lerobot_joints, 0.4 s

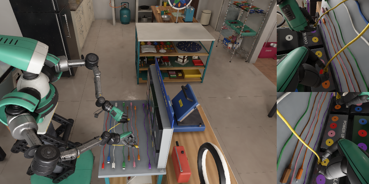R joints 85 55 -108 102 7 -26 21, 601 -187 852, 71 -29 -64, 37 93 0, 1, tips 15 36 124, 16 59 126, 7 45 63, -10 43 56, -22 42 51. L joints 92 29 -115 107 8 -52 36, 552 15 869, 71 30 -64, -39 92 0, 1, tips 15 -36 124, 16 -58 126, 6 -45 63, -10 -43 56, -22 -42 51. Torso joints 263. Base. Camera 569 -889 1840, 5 78 -62, 100 -5 2
{"right_j1.pos": 84.8, "right_j2.pos": 54.6, "right_j3.pos": -108.3, "right_j4.pos": 102.0, "right_j5.pos": 6.6, "right_j6.pos": -26.0, "right_j7.pos": 20.7, "right_grip.pos": 1, "right_thumb_x.pos": 15.2, "right_thumb_y.pos": 36.2, "right_thumb_z.pos": 124.3, "right_index_x.pos": 16.1, "right_index_y.pos": 59.0, "right_index_z.pos": 126.0, "right_middle_x.pos": 6.6, "right_middle_y.pos": 44.8, "right_middle_z.pos": 63.2, "right_ring_x.pos": -10.5, "right_ring_y.pos": 43.3, "right_ring_z.pos": 55.7, "right_little_x.pos": -22.1, "right_little_y.pos": 41.9, "right_little_z.pos": 51.0, "left_j1.pos": 91.7, "left_j2.pos": 29.5, "left_j3.pos": -115.3, "left_j4.pos": 106.6, "left_j5.pos": 8.3, "left_j6.pos": -52.4, "left_j7.pos": 35.7, "left_grip.pos": 1, "left_thumb_x.pos": 15.4, "left_thumb_y.pos": -35.5, "left_thumb_z.pos": 124.2, "left_index_x.pos": 15.6, "left_index_y.pos": -58.4, "left_index_z.pos": 126.2, "left_middle_x.pos": 6.5, "left_middle_y.pos": -44.8, "left_middle_z.pos": 63.0, "left_ring_x.pos": -10.1, "left_ring_y.pos": -43.3, "left_ring_z.pos": 55.9, "left_little_x.pos": -22.0, "left_little_y.pos": -42.1, "left_little_z.pos": 51.2, "t1.pos": 262.6, "forward.pos": 0.0, "left.pos": 0.0, "turn_left.pos": 0.0}

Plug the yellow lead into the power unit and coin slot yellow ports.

{"right_j1.pos": 94.0, "right_j2.pos": 49.4, "right_j3.pos": -119.5, "right_j4.pos": 88.2, "right_j5.pos": 13.3, "right_j6.pos": -0.1, "right_j7.pos": 13.3, "right_grip.pos": 0, "right_thumb_x.pos": 17.1, "right_thumb_y.pos": 55.7, "right_thumb_z.pos": 116.6, "right_index_x.pos": 18.5, "right_index_y.pos": 39.9, "right_index_z.pos": 118.0, "right_middle_x.pos": 6.6, "right_middle_y.pos": 44.8, "right_middle_z.pos": 63.3, "right_ring_x.pos": -10.7, "right_ring_y.pos": 43.7, "right_ring_z.pos": 55.5, "right_little_x.pos": -21.6, "right_little_y.pos": 41.8, "right_little_z.pos": 51.0, "left_j1.pos": 95.4, "left_j2.pos": 25.3, "left_j3.pos": -118.0, "left_j4.pos": 96.7, "left_j5.pos": 9.0, "left_j6.pos": -30.1, "left_j7.pos": 30.6, "left_grip.pos": 0, "left_thumb_x.pos": 17.4, "left_thumb_y.pos": -54.2, "left_thumb_z.pos": 117.2, "left_index_x.pos": 19.0, "left_index_y.pos": -38.6, "left_index_z.pos": 118.9, "left_middle_x.pos": 6.5, "left_middle_y.pos": -44.8, "left_middle_z.pos": 63.0, "left_ring_x.pos": -10.2, "left_ring_y.pos": -43.6, "left_ring_z.pos": 55.6, "left_little_x.pos": -21.6, "left_little_y.pos": -42.1, "left_little_z.pos": 51.4, "t1.pos": 261.1, "forward.pos": 0.0, "left.pos": -0.1, "turn_left.pos": 0.0}
